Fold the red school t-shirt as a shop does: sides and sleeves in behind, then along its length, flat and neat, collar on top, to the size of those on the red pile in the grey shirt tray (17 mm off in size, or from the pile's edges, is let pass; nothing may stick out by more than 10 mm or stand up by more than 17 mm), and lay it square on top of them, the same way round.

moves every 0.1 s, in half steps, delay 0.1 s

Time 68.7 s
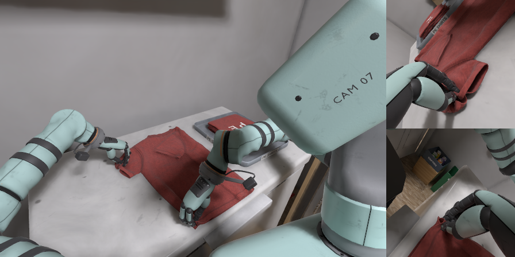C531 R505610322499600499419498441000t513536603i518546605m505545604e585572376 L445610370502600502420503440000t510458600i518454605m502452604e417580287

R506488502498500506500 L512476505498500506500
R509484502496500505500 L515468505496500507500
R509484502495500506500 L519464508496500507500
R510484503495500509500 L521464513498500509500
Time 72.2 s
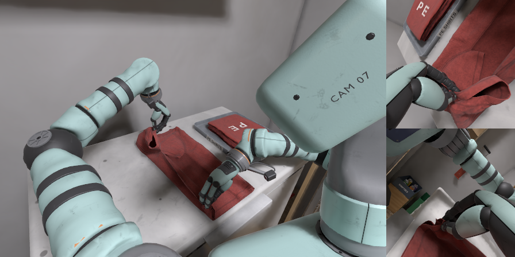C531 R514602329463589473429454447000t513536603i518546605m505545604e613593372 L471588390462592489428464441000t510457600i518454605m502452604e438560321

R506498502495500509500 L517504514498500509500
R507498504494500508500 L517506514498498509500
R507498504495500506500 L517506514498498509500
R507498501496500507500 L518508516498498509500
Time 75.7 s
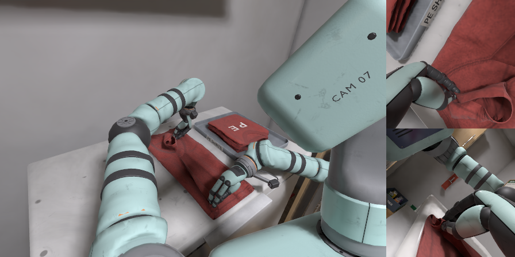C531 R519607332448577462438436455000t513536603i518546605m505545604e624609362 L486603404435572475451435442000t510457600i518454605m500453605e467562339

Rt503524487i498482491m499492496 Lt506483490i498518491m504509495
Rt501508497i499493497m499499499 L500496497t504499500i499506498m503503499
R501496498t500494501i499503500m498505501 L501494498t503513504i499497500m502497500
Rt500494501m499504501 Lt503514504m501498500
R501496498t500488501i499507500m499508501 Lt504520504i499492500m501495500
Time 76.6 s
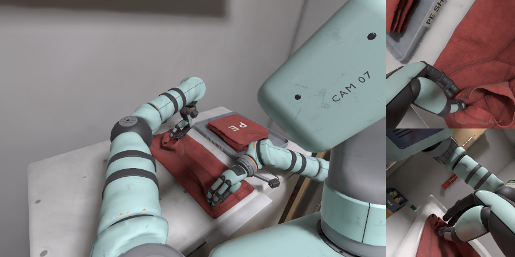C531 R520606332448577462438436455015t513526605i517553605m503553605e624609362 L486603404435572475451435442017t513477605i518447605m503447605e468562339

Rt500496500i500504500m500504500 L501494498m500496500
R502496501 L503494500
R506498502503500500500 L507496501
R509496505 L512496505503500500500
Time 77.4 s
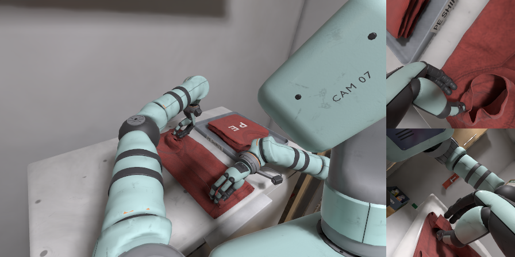C531 R522606335449578463437437454024t512521604i517557605m503558605e627607362 L490602407435573477450437441024t513479605i518443605m503442605e473561340

R515492510504500495500 L519490508504500498500
R513492509504500495500 L515488507504500498500
R512490508504500495500 L512488505505502497500
R510490506504500493500 L506486500507502495500
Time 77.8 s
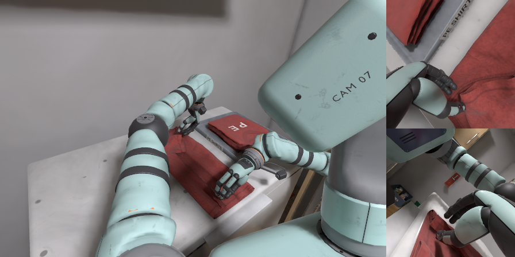C531 R526605337452581465436441451024t512521604i517557605m503558605e630604363 L494601410436574479449439440024t513479605i518443605m503442605e478561341

R509488505505500491500 L503486497506502492500
R507486504508500491500 L498484496508504488500
R507482504510500488500 L498480493509506484500
R507478504510500485500 L497476492508504481500
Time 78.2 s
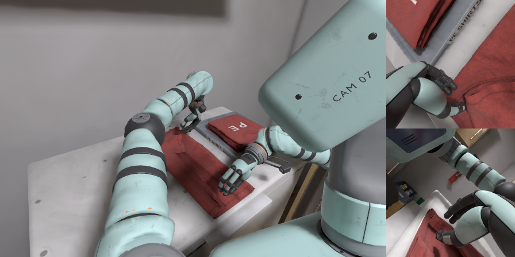C531 R529603339457585469432447449024t512521604i517557605m503558605e631598365 L495599411440579485444445438024t513479605i518443605m503442605e474560340

R506476502510500485500 L495476490508504481500
R506472502512500486500 L496474489510506482500
R506470502513500485500 L498470490510506482500
R504466501511500483500 L498466490508504481500
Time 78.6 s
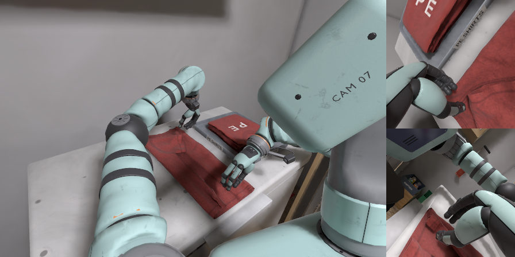C531 R531598341467591476427459445024t512521604i517557605m503558605e630588369 L495594410451587493435458437024t513479605i518443605m503442605e465560338

R504464501510500485500 L498466487508504481500
R503464500509500487500 L496466486507506482500
R503464500510500488500 L496464486507506482500
R501466498510500488500 L498468487507504485500
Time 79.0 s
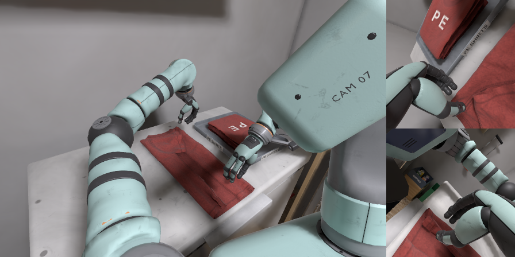C531 R532591342479596484423474442024t512521604i517557605m503558605e626573373 L495586408465594501426473438024t513479605i518443605m503442605e456560334

R500472497508500491500 L496474489506502490500
R500478497504500493500 L498478490505502491500
R501484498502500494500 L498484493502502494500
R501490498503500497500 L500490494
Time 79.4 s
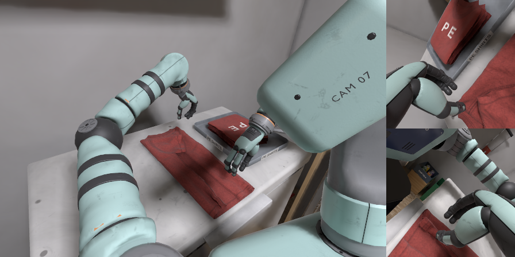C531 R532586342485598489421481441024t512521604i517557605m503558605e624568374 L495582406472596506424482438024t513479605i518443605m503442605e453560332

L501494496500500497500
L501496498
L501498498500500500500
L500498497t500502500i500498500m500498500
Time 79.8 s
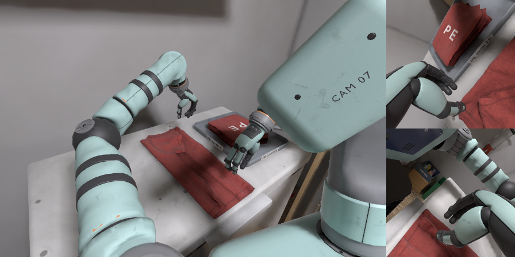C531 R533585342486599490421483441024t512521604i517557605m503558605e624566374 L495581406474596506423483439024t513479605i518443605m503442605e453560332

L500502497501500498500t500504500i500496500m500496500
L500508500
L499516502502500494500
L497524503502502491500
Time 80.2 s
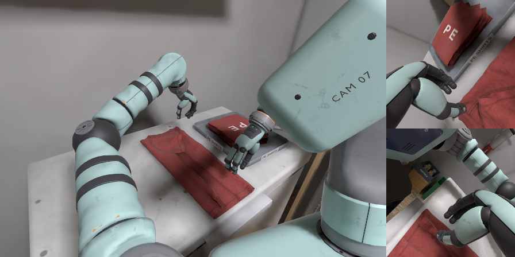C531 R533585342486599490421483441024t512521604i517557605m503558605e624567374 L495582406475597506423484438030t513482605i518439605m503439605e452561332

L497528503502502491500
L497530503503502490500
L499528502503502490500
L499528502503502490500
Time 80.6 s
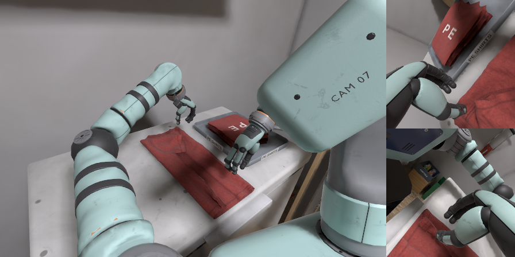C531 R533585342486599490421483441024t512521604i517557605m503558605e624567374 L495590408483598509421492439032t512483605i518439605m503438605e450568331

L499530502503502490500
L498530499503502490500
L500530497501500493500
L500528497501500496500
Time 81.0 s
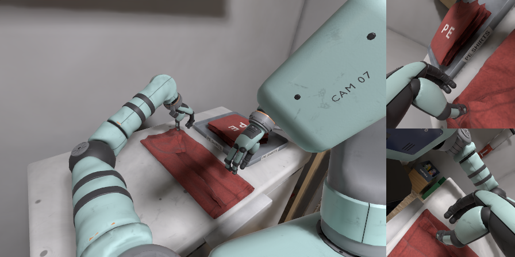C531 R533585342486599490421483441024t512521604i517557605m503558605e624567374 L495596408489599511420498440032t512483605i518439605m503438605e448574329

L500528497
L500528497
L501524498
L500522497
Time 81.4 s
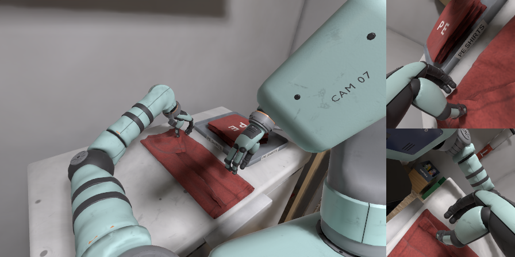C531 R533585342486599490421483441024t512521604i517557605m503558605e624567374 L495603408491599511420500440032t512483605i518439605m503438605e447578328

L500516497
L501510498
hold
L500500497
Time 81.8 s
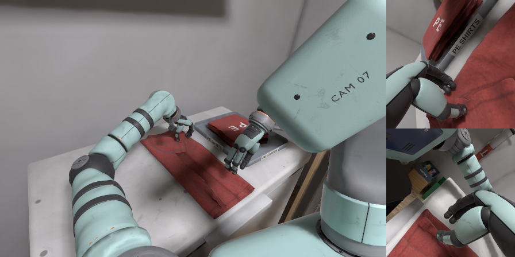C531 R533585342486599490421483441024t512521604i517557605m503558605e624567374 L495607409491599511420500440032t512483605i518439605m503438605e447581328

hold
hold
L500496497
L500498497
L500500497
